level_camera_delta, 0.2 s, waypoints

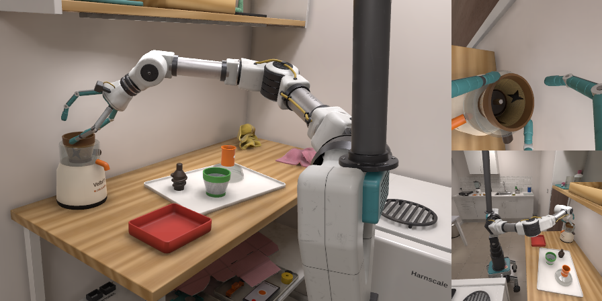R -417 313 1133, -77 63 7, -23 -39 89, 85, tips 0 -53 199, 33 19 198, -47 30 200. Base. Camera 533, 2 30 95, 100 -6 0

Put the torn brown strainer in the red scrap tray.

R499494500500500500485t500512499i499500500m512486499 B500500500
